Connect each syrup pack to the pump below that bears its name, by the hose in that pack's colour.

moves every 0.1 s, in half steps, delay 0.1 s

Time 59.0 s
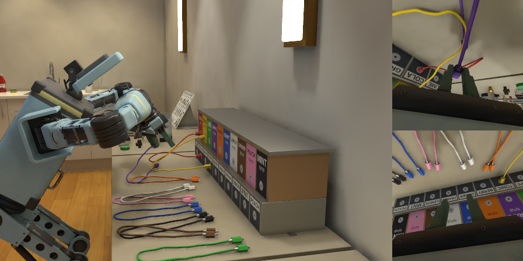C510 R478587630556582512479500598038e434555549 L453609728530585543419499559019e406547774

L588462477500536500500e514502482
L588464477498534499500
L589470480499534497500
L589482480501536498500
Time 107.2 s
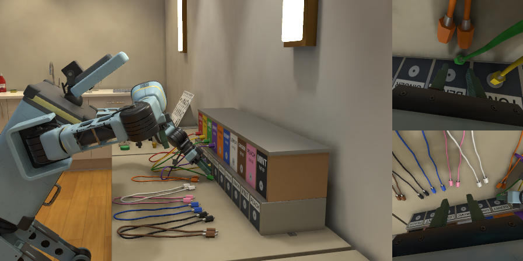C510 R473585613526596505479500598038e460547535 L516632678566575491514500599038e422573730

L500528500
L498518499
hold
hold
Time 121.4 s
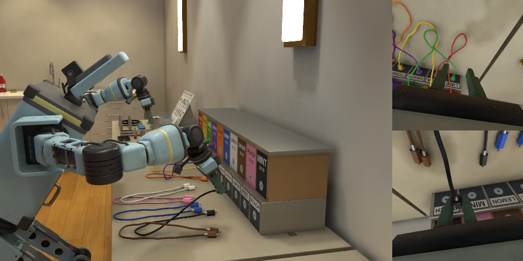C510 R525606555547587513473500596019e442566497 L444585755526597505480500598038e358561762

R590472469498512499500
R580502486
R558526501
R532524503
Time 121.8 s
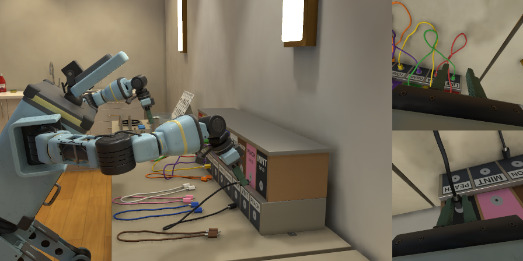C510 R542603550548587510480500598019e450565507 L444585755526597505480500598038e358560762

hold
R500500500501500498500
hold
hold
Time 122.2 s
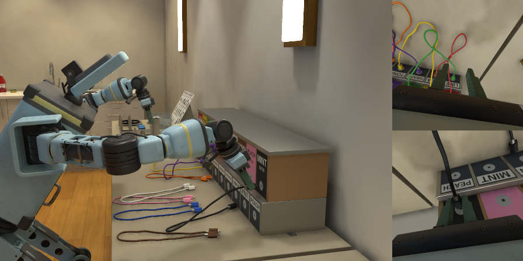C510 R545605550549587510480501598019e451565508 L444585755526597505480500598038e358560762

R505500504
R510500507498500499500
R515500506
R515500504
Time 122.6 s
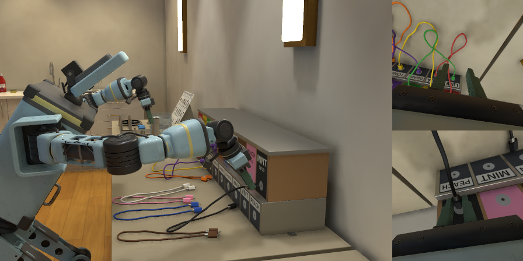C510 R546605551549586509480501598019e452565510 L444585755526597505480500598038e358560762

R516500503
R520500504501500498500
R528498506
R531498509
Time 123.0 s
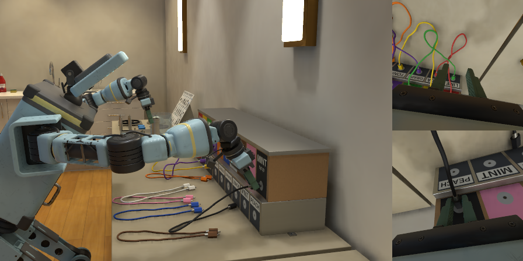C510 R549605551548587509480501598019e454565514 L443585754526596505480500598038e358560762

R529498508 L504502500
hold
hold
hold
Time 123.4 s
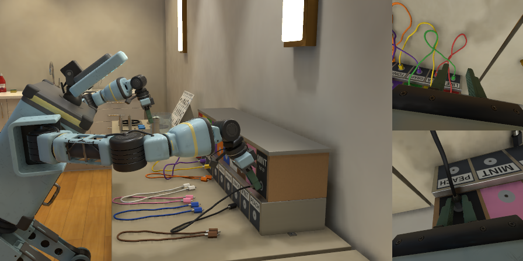C510 R550605551548588509480501598019e455565515 L443585754526596505480500598038e358560762

R527498507
R531498509
hold
R529498508
R511498505
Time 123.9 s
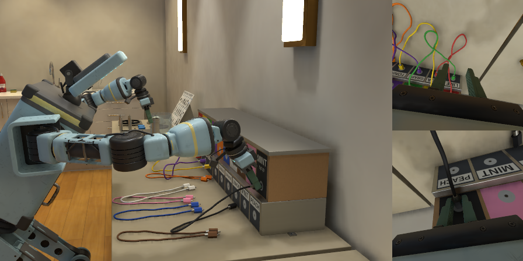C510 R550605551547588509480501598019e455565516 L443585754526596505480500598038e358560762

R494498499
R491498501
R492498503
hold
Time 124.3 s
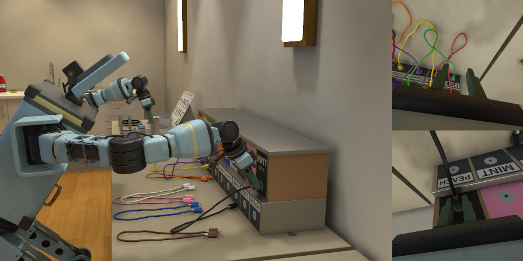C510 R550605551550586509480501598019e453565512 L444585755526597505480500598038e358560762

hold
R492498503501500503519
hold
hold
